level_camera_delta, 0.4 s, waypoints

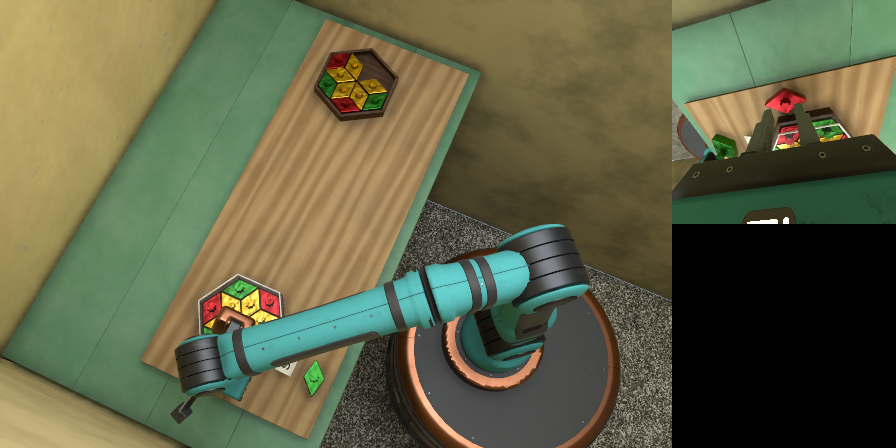R -189 1324 159, 0 100 0, -92 0 40, 30. Camera 1403, 2 94 34, 100 -2 0

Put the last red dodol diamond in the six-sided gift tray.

R500532505500508500500
